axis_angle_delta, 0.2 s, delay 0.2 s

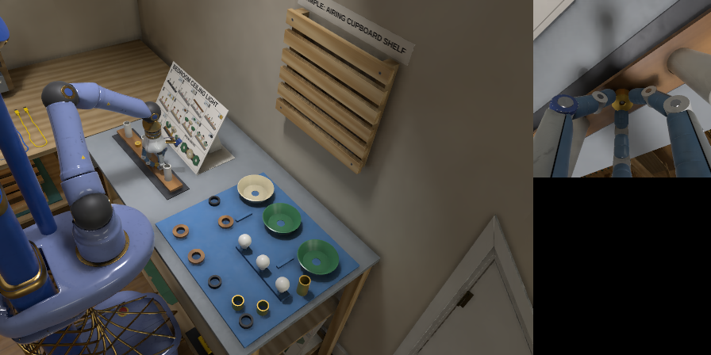R 380 298 48, 0 0 -100, -88 -48 0, 19, tips 0 -17 145, 15 9 145, -15 8 145. Base. Camera -52 -881 1200, 46 54 -70, 81 -58 8

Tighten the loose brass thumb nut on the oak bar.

position: -0.1 -0.1 0.1; rotation: -0.01 0.02 -1.00 18.6; gripper: 2.3; thumb: 0.0 -0.3 0.1; index: 0.2 0.2 0.1; middle: -0.2 0.1 0.1
base: 0.0 0.0 0.0
